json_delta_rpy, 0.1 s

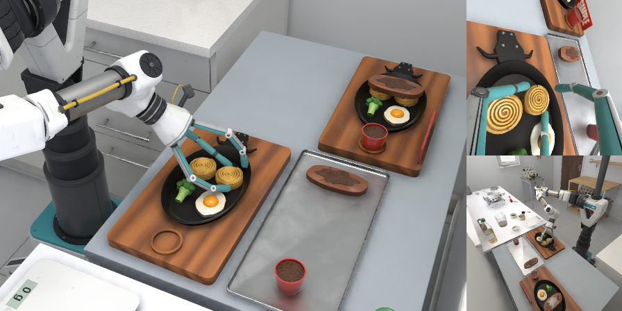R 524 -137 900, 69 22 -70, 59 -72 36, 58, tips 0 -38 200, 25 15 198, -33 20 200. Base. Camera 857 -993 1763, -27 69 -67, 93 36 0

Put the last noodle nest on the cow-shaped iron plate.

{"arm": {"position": {"x": 3.9, "y": 1.3, "z": 4.8}, "rotation": {"roll": 0.0, "pitch": 0.1, "yaw": -0.3}, "grip": 0.37, "thumb": {"thumb_x": 0.0, "thumb_y": -2.0, "thumb_z": 0.0}, "index": {"index_x": 3.9, "index_y": 2.0, "index_z": 0.5}, "middle": {"middle_x": -2.1, "middle_y": 0.7, "middle_z": 0.3}}}
